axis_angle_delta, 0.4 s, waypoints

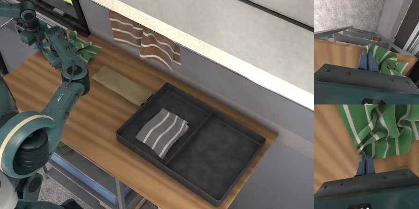R 500 143 13, 11 -2 -99, 98 -19 11, 3. L 520 331 14, 6 0 -100, 100 -1 6, 3. Base. Camera -254 -878 1290, 50 38 -78, 60 -80 0

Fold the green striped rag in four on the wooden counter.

right position: 0.1 -0.1 -0.3; rotation: -0.43 -0.85 -0.31 0.1; gripper: 0.0
left position: 0.1 0.0 0.1; rotation: 0.00 0.93 -0.38 0.1; gripper: 0.0
base: 0.0 0.0 0.0
